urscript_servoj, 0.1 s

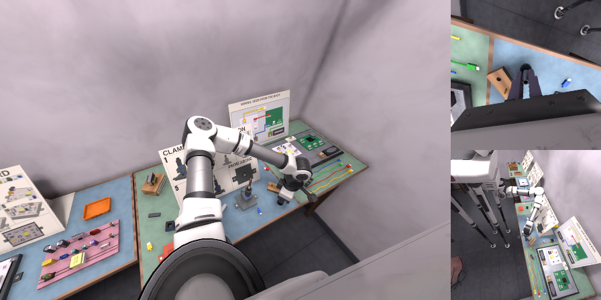R joints 3 96 110 115 93 69 -156, 473 -365 40, 0 1 -100, -62 79 0, 12. Torso joints 667. Base. Camera 247 -24 681, 67 -21 -71, -30 -95 0
servoj([0.0582, 1.6802, 1.9263, 2.0058, 1.6213, 1.2115, -2.7165])
rq_move(228)
set_torso([0.667])
set_base([0.000, 0.000, 0.0000])

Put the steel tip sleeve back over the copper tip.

servoj([0.0564, 1.6847, 1.9209, 2.0085, 1.6157, 1.2147, -2.7158])
rq_move(255)
